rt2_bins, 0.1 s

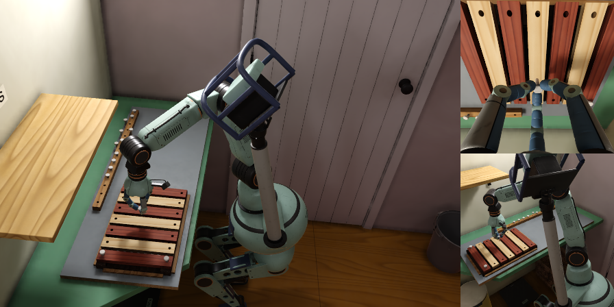R 379 233 127, 1 0 -100, 58 81 0, 10, tips 0 -11 146, 12 7 146, -12 7 147. Base. Camera 182 1256 1262, -7 -76 -65, -100 3 6

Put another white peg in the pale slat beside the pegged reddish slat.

0 116 141 129 128 128 128 255 128 128 128 128 128 128 128 128 128 128 128 128
